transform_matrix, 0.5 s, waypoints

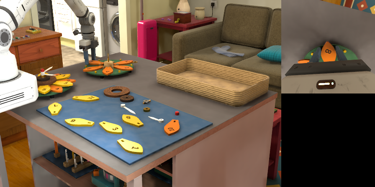R 674 206 44, 1 0 -100, 97 24 0, 50. Base. Camera -588 -1378 625, 67 65 -36, 69 -73 -2
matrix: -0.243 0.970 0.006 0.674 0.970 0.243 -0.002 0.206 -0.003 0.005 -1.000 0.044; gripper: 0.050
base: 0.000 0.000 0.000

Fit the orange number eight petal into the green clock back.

matrix: -0.236 0.972 0.004 0.674 0.972 0.236 -0.003 0.206 -0.004 0.003 -1.000 0.038; gripper: 0.062
